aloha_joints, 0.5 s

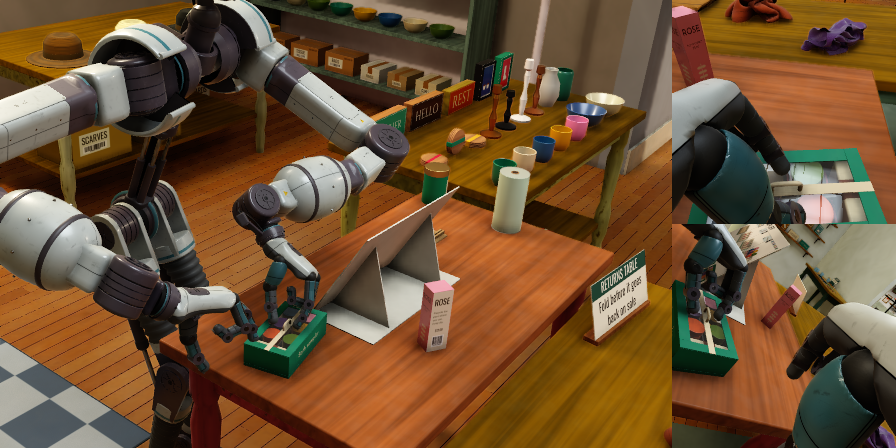R joints 118 106 -115 104 141 -50 -87, 475 -573 154, 26 20 -94, 53 79 31, 55, tips 21 6 153, 21 110 154, 9 54 93. L joints 83 4 -99 114 16 -89 134, 477 -320 74, 8 -52 -85, -98 -19 2, 18, tips 21 -29 153, 23 -81 155, 9 -54 87. Torso joints 509. Base. Camera 1095 -1683 1039, -32 84 -44, 92 39 6
[1.446, 0.075, -1.729, 1.991, 0.278, -1.548, 2.334, 0.15, 0.021, -0.029, 0.153, 0.023, -0.081, 0.155, 0.009, -0.054, 0.087, 2.058, 1.854, -2.003, 1.818, 2.454, -0.865, -1.525, 0.47, 0.021, 0.006, 0.153, 0.021, 0.110, 0.154, 0.009, 0.054, 0.093, 0.509, 0.000, 0.000, 0.000]

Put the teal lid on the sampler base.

[1.506, 0.063, -1.664, 2.050, 0.355, -1.637, 2.301, 0.24, 0.021, -0.023, 0.153, 0.022, -0.092, 0.155, 0.009, -0.054, 0.092, 2.057, 1.852, -2.008, 1.817, 2.455, -0.863, -1.527, 0.46, 0.021, 0.006, 0.153, 0.021, 0.110, 0.154, 0.009, 0.054, 0.092, 0.510, 0.000, 0.000, 0.000]
